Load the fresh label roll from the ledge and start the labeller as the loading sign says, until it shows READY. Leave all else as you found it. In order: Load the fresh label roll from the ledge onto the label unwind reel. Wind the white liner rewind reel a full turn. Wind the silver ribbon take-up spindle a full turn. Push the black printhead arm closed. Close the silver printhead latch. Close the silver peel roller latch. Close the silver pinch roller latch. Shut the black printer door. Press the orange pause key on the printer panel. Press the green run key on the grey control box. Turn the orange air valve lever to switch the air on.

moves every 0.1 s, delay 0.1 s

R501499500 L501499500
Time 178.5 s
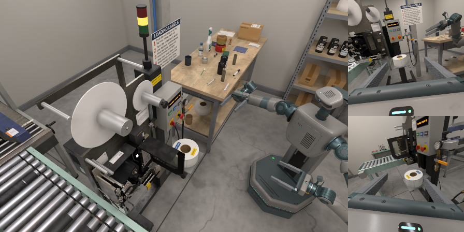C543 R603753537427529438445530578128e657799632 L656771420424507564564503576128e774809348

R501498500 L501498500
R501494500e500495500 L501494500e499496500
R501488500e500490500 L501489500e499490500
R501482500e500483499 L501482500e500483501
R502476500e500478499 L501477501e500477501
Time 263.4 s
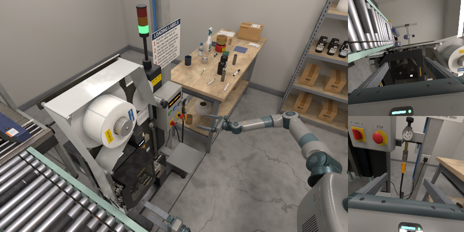C543 R556777528418525551553501585128e692734486 L473745349415500553500400501128e552758232

hold
hold
hold
hold
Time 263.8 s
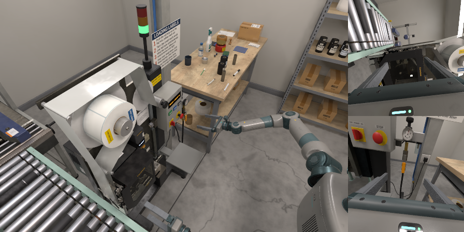C543 R556777528418525551553501585128e692734486 L473745349415500553500400501128e552758232

hold
hold
hold
hold
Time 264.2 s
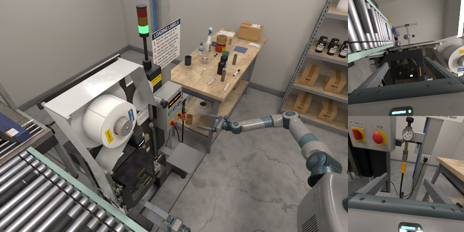C543 R556777528418525551553501585128e692734486 L473745349415500553500400501128e552758232

hold
hold
hold
hold
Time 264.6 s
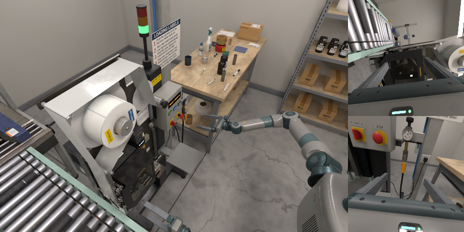C543 R556777528418525551553501585128e692734486 L473745349415500553500400501128e552758232

done
